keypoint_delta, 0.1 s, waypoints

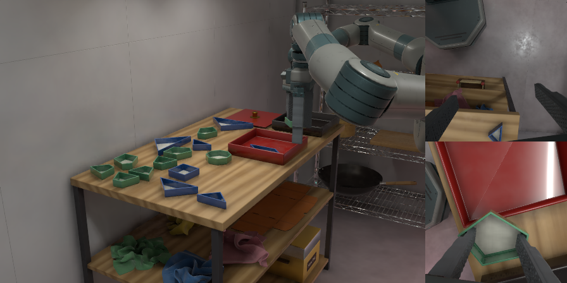R 330 539 1816, 0 100 -1, -55 0 83, 67. L 226 369 1152, 0 100 0, -34 0 -94, 128. Base. Camera 637, 0 33 95, 100 1 0

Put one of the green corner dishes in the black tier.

R570505586479500483524499520 L500500500500500501500500501
